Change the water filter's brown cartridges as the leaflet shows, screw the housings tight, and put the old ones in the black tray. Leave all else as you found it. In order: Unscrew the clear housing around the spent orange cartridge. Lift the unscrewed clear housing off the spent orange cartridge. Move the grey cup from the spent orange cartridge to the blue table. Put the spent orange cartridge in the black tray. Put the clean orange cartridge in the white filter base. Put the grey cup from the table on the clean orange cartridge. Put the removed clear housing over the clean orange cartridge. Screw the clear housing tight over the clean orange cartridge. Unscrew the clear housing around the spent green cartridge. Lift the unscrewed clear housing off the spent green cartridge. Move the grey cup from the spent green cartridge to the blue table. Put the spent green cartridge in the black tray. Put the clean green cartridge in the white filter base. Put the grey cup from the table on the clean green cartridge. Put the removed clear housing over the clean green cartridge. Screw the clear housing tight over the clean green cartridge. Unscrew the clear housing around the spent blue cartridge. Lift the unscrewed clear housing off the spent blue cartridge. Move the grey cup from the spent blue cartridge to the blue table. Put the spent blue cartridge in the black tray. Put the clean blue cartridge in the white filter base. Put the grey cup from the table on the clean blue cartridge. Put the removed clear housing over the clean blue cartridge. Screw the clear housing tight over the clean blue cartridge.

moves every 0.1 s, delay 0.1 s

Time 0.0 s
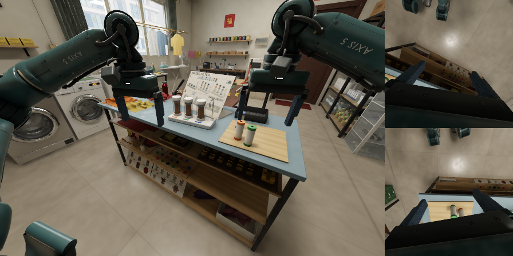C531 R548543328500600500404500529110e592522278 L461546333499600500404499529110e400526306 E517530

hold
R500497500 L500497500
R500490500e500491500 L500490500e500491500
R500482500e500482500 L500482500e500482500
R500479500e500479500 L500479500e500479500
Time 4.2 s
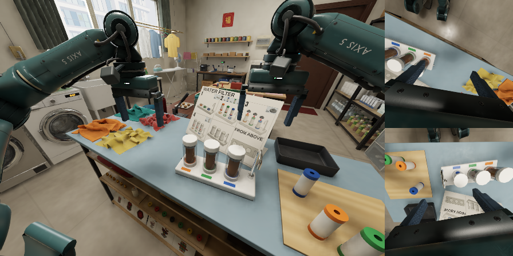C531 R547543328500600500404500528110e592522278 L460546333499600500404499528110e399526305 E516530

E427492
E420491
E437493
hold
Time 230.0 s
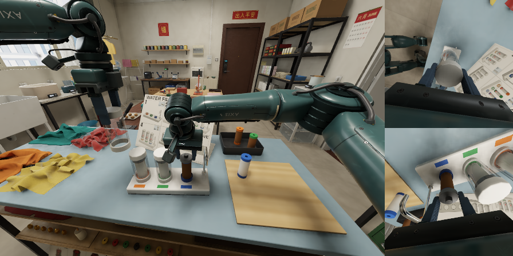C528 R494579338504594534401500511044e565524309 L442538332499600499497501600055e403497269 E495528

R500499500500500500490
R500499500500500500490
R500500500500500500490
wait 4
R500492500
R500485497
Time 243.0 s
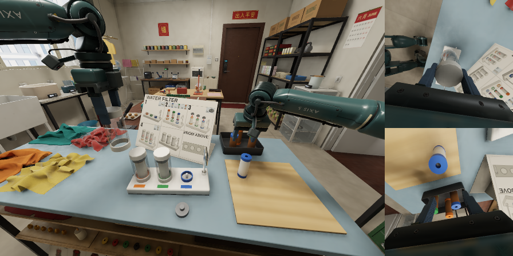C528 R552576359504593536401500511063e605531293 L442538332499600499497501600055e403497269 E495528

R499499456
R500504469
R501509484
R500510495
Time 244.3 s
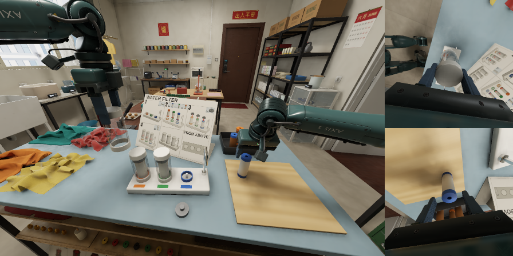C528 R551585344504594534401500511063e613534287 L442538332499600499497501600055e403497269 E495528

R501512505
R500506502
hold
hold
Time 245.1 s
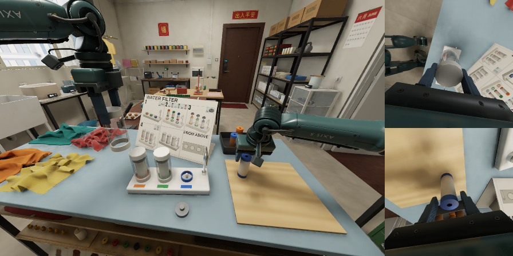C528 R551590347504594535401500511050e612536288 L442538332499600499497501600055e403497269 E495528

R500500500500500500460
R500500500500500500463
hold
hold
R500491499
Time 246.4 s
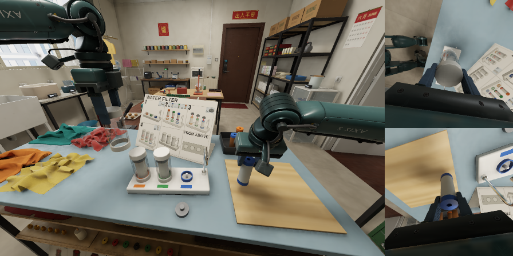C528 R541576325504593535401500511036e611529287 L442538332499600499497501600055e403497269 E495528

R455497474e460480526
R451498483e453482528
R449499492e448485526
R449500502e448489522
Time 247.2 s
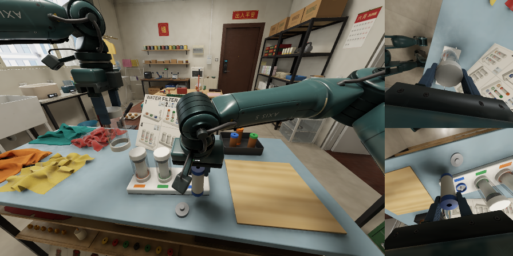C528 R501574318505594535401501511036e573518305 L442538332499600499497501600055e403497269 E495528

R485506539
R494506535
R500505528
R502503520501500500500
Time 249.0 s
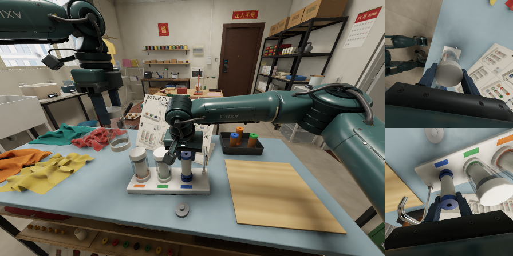C528 R494580339504594535401500511036e565524309 L442538332499600499497501600055e403497269 E495528

hold
R500503500
R500507500
R500508500
R500507500
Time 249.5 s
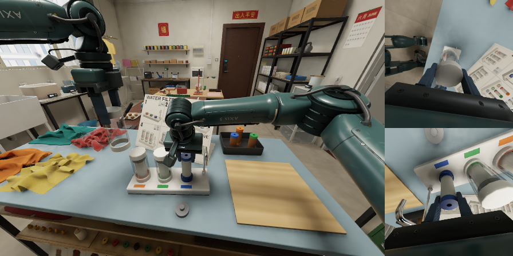C528 R494582339504594535401500511036e565525310 L442538332499600499497501600055e403497269 E495528

R500506500
R500504500500500500527
R500502500
hold
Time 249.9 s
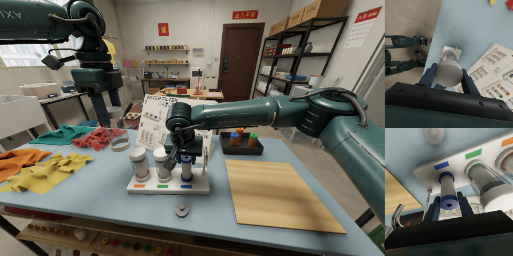C528 R494585339504594535401500511044e565526310 L442538332499600499497501600055e403497269 E495528

hold
hold
hold
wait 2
R500493494
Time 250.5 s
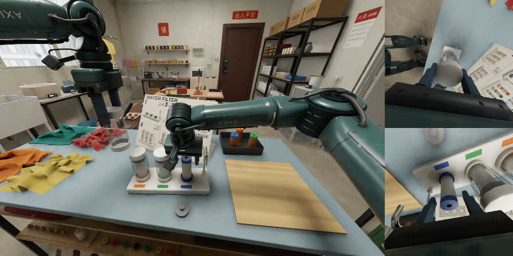C528 R494585339504594535401500511063e565527310 L442538332499600499497501600055e403497269 E495528

R499487487
R498484479
R497487471e498487496
R496499465e496490497
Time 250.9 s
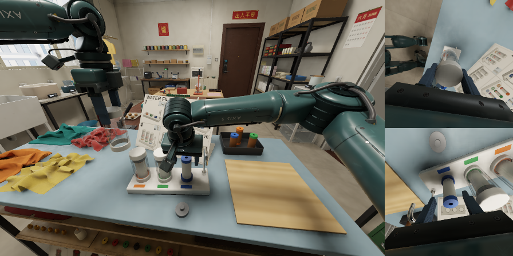C528 R493579331504593535401500511063e565524309 L442538332499600499497501600055e403497269 E495528

R495511461
R495520460499500500500
R496525461
R497528466
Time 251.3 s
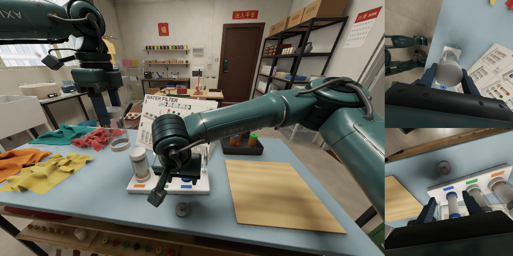C528 R491585315504594535401500511063e562522309 L442538332499600499497501600055e403497269 E495528

R497528474
R498524487499500500500
R500518497
R501510501
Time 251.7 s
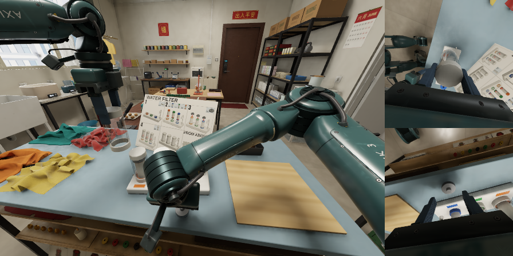C528 R490596306504594535401500511063e556526311 L442538332499600499497501600055e403497269 E495528

hold
hold
hold
R500509505
R501518509
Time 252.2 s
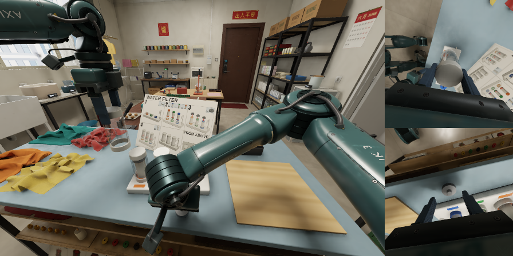C528 R490598306504594534401500511063e556527311 L442538332499600499497501600055e403497269 E495528

R501521511
R501520510
R501516507
R501511505
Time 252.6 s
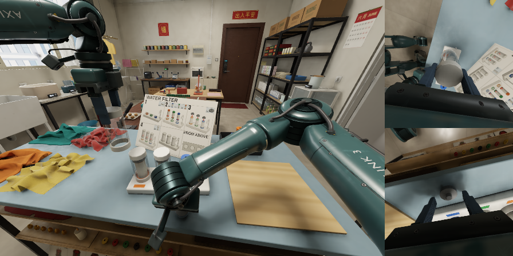C528 R491606310504594534401501511063e557533312 L442538332499600499497501600055e403497269 E495528

R500506502
hold
hold
R500500500500500500460
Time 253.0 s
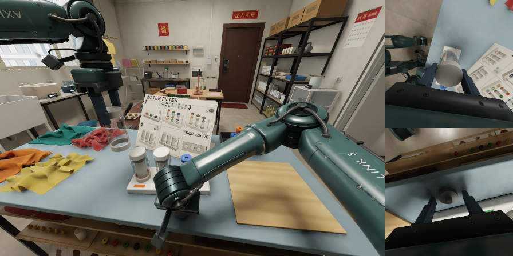C528 R491609311504594534401500511063e557534313 L442538332499600499497501600055e403497269 E495528

R500500500500500500460
R500500500500500500460
R500499500500500500460
R500499500500500500460
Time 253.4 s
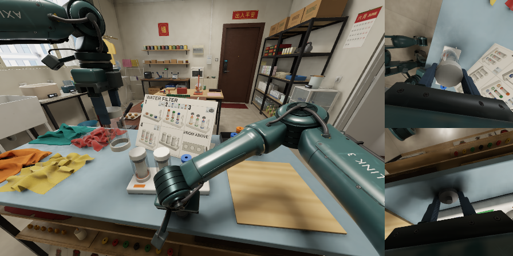C528 R491609311504594534401500511044e557534313 L442538332499600499497501600055e403497269 E495528

R500500500500500500490
R500500500500500500490
R500500500500500500490
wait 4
R500492500
R500482501501500500500
R500471502503500500500
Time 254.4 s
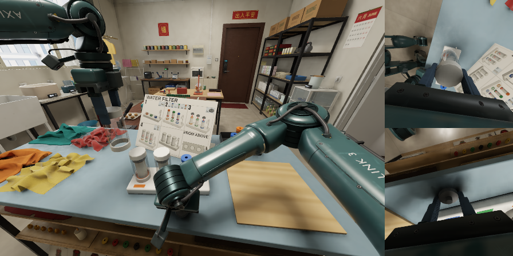C528 R491608311504594534401500511044e557534312 L442538332499600499497501600055e403497269 E495528

R501461504504500500500
R501455509504500499500
R501453514504500499500e507472490
R502456520504500499500
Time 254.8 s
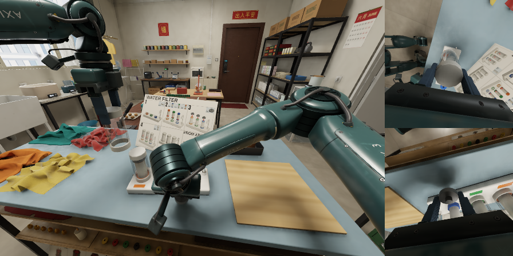C528 R491592314504592539401500511044e559525310 L442538332499600499497501600055e403497269 E495528

R503460526504500500500
R503470533504500500500
R504482537505500499500
R503493532504500499500
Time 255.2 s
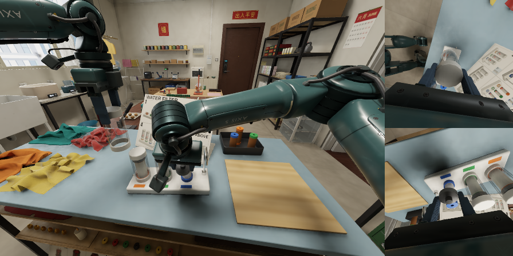C528 R492574325505590544401500511044e563517307 L442538332499600499497501600055e403497269 E495528

R502500525503500500500
R502504517
R502503511501500500500
R501502506
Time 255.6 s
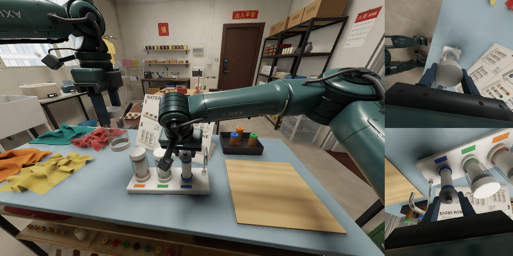C528 R493573336505588548401500511044e565518307 L442538332499600499497501600055e403497269 E495528

hold
hold
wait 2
R500503499
R500505499
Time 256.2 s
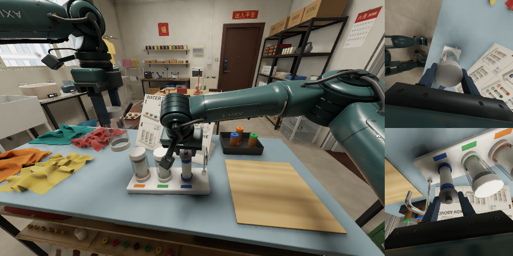C528 R494574338505587548401500511044e565518307 L442538332499600499497501600055e403497269 E495528

R500505499
R500504500
R501503502
R501501504
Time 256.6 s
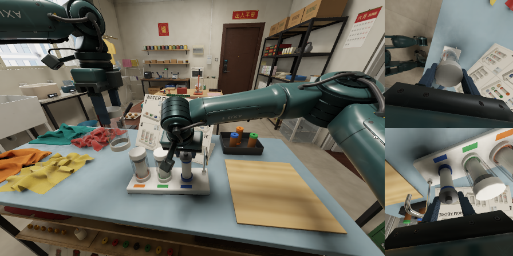C528 R494576337505587548401500511044e565519308 L442538332499600499497501600055e403497269 E495528

R501501503497500501500
R500503501493500501500
R500503500491500501500
R499503499492500501500
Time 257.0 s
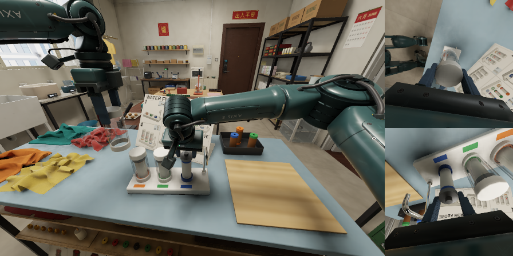C528 R494577338505590544401500511044e565521308 L442538332499600499497501600055e403497269 E495528

hold
R500500500499500500500
hold
hold
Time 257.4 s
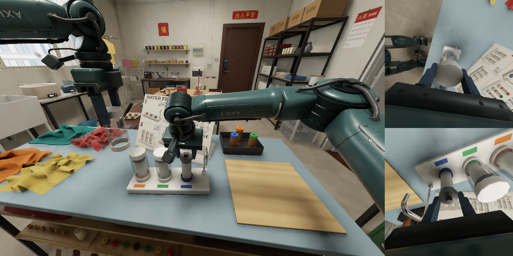C528 R494578338504593537401500511044e566522309 L442538332499600499497501600055e403497269 E495528

R500502500499500500500
R500504500497500500519
hold
R500501499
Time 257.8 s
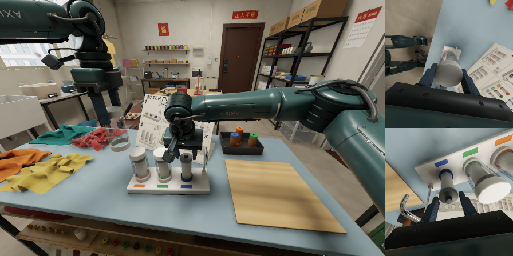C528 R494579338504594534401500511053e565523309 L442538332499600499497501600055e403497269 E495528

hold
hold
hold
R500491496
R499480492
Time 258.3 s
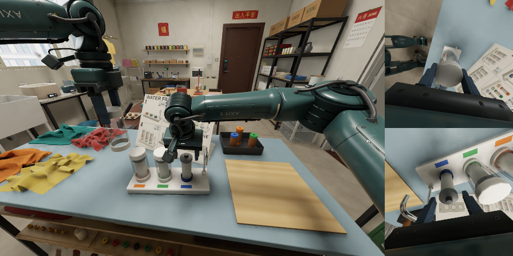C528 R494579338504594534401500511063e565523309 L442538332499600499497501600055e403497269 E495528

R499469489
R500465488 L502499500
R506470489 L511499501
R515479490 L523499503
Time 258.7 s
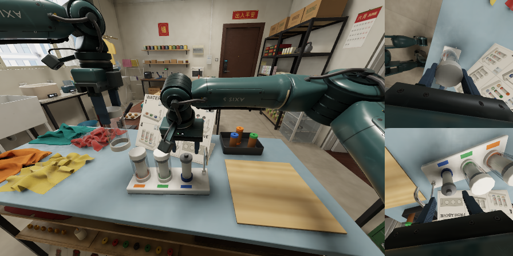C528 R494567334504594535401500511063e566517306 L442538332499600499497501600055e404497269 E495528

R529488486e528491490 L537499504
R540494480 L547499505
R544497477 L551499505
R545499476 L553499505
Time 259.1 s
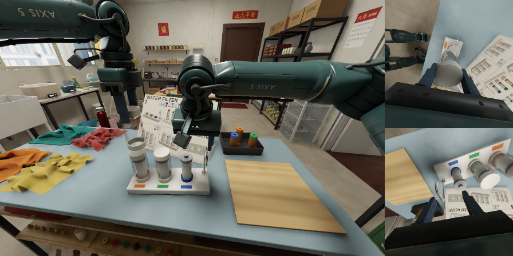C528 R505561327504594535401500511063e578514302 L457538333499600499497501600055e413496275 E495528

R546500476 L552500506
R546500476 L552502505e543501511
R546500477 L548507505
R545500477 L540513504
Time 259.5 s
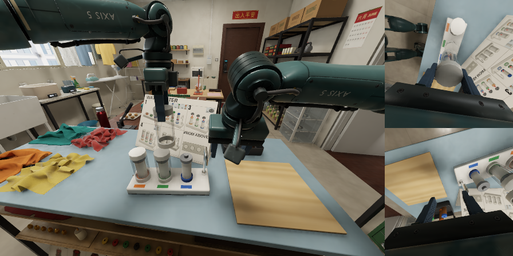C528 R528560315503594535401500511063e602518290 L483538336499600499498501600055e436496282 E495528

R544501477e540514466 L526520502
R540503479e536515465 L513523501
R529506484 L504519500
R518507490 L501514500
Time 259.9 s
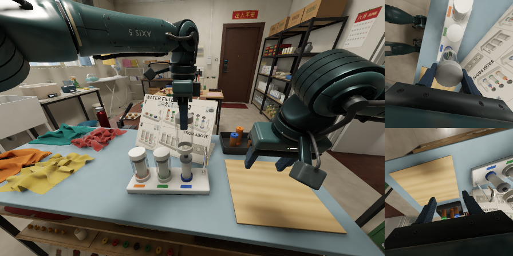C528 R544561307503594535401500511063e615523279 L493546337499600499498501600055e440498285 E495528

R509505496 L499507500
R503501499
hold
hold
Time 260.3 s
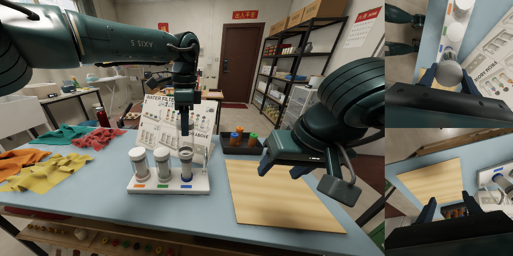C528 R549563304504594534401500511063e620527274 L493550337499600499498501600055e439499285 E495528

L501501499
L501505498
L500509498
L500513499
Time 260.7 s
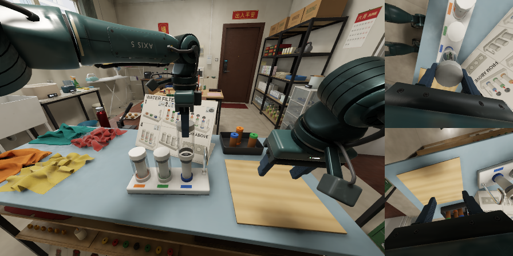C528 R549562304504594534401500511063e619527274 L493551337499600499498501600055e439499285 E495528

L500521500
L500529499
L500532499
L500530499
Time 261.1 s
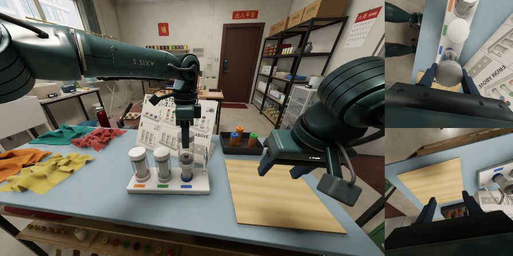C528 R549562304504594534401500511063e619527274 L493562336499600499497501600055e437501287 E495528

L500525499
L500518500
L500512500
L500508500500500499500
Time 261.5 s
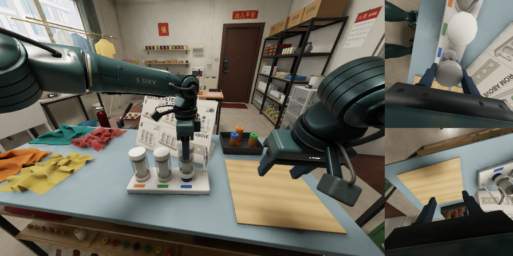C528 R549562304504594534401500511063e619527274 L493572336499600499497501600055e437505289 E495528

L500504500
hold
L500500500
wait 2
L499500500
L499501501
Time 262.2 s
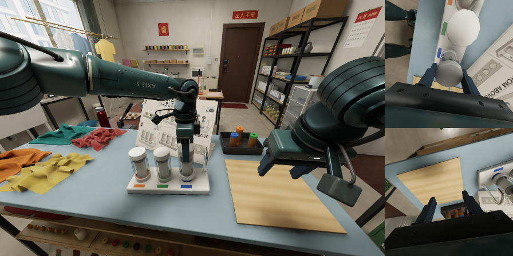C528 R549562304504594534401500511063e619527274 L493574336499600499497501600055e436506290 E495528

L500502501
L500503500
L500503500
L500502500
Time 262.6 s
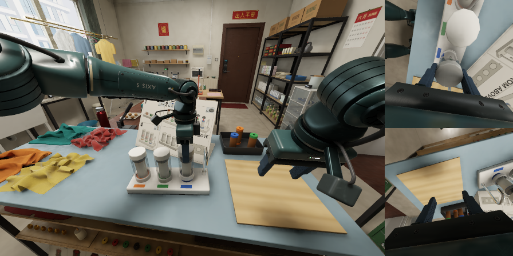C528 R549562304504594534401500511063e619527274 L493575337499600500497500600055e436506290 E495528

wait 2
L500499500
L499496500
hold
L500499500
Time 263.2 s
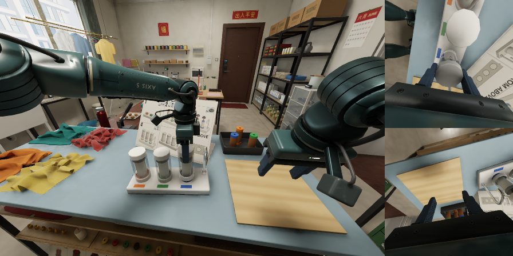C528 R549563304504594534401500511063e619527274 L493574337499600499497501600055e436506290 E495528

L501502500
L500503500
L500503500
L500502500
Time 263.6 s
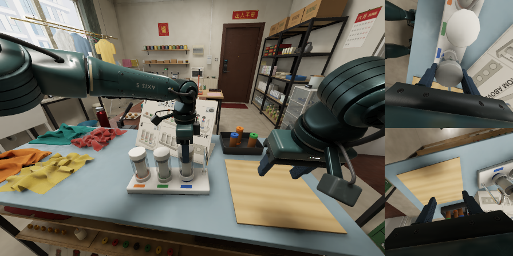C528 R549562304504594534401500511063e619527274 L493575337499600499497501600055e436506290 E495528

L500502500
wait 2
L500499500
L500496500
hold
L500499500
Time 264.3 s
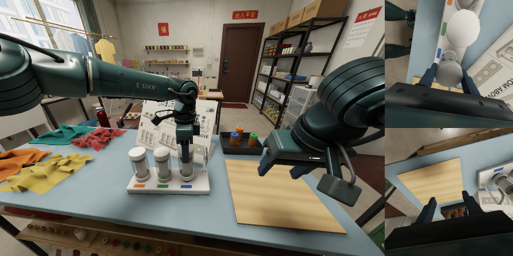C528 R549563304504594534401500511063e619527274 L493574337499600499497501600055e436506290 E495528

L500502501
L500503500
L500503500
L500502500
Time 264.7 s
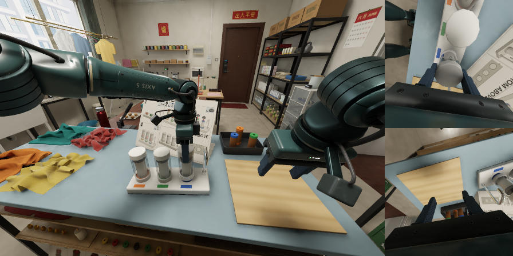C528 R549562304504594534401500511063e619527274 L493575337499600499497501600055e436506290 E495528

hold
L500502500
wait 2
L500499500
L500496500
hold
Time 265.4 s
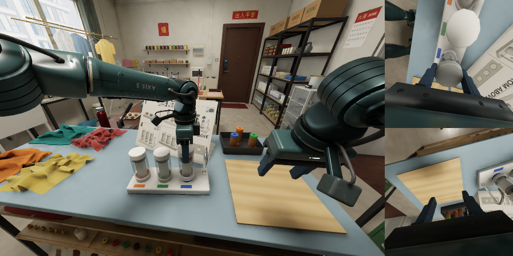C528 R549563304504594534401500511063e619527274 L493575337499600499497501600055e436506290 E495528

L500499500
L500502500
L500503500
L500503500
